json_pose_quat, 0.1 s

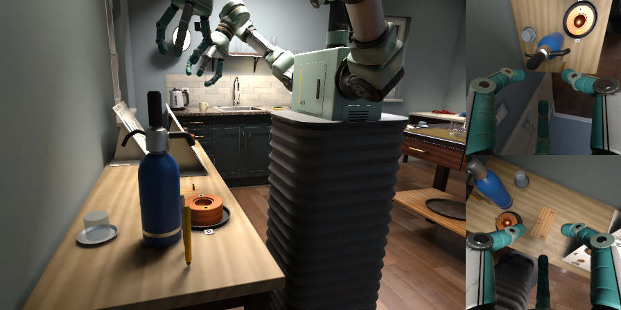R 456 -88 400, 55 17 -82, -5 -97 -23, 60, tips 0 -38 146, 33 19 147, -33 19 147. L 538 192 446, 29 0 -96, -87 -40 -27, 59, tips 0 38 147, 33 -19 146, -32 -19 146. Base. Camera 587 851 391, -24 -93 -26, -97 25 1
{"right": {"position": [0.456, -0.088, 0.400], "rotation": [0.105, -0.953, 0.059, -0.280], "gripper": 0.060, "thumb": [0.000, -0.038, 0.146], "index": [0.033, 0.019, 0.147], "middle": [-0.033, 0.019, 0.147]}, "left": {"position": [0.538, 0.192, 0.446], "rotation": [0.082, -0.829, 0.540, -0.122], "gripper": 0.059, "thumb": [0.000, 0.038, 0.147], "index": [0.033, -0.019, 0.146], "middle": [-0.032, -0.019, 0.146]}, "base": [0.000, 0.000, 0.000]}

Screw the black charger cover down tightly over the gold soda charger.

{"right": {"rotation": [0.104, -0.953, 0.059, -0.280], "gripper": 0.059, "thumb": [0.000, -0.037, 0.146], "index": [0.032, 0.018, 0.147], "middle": [-0.032, 0.019, 0.147]}, "left": {"position": [0.484, 0.191, 0.467], "rotation": [0.160, -0.721, 0.647, -0.191], "gripper": 0.060, "thumb": [0.000, 0.038, 0.146], "middle": [-0.033, -0.019, 0.146]}}
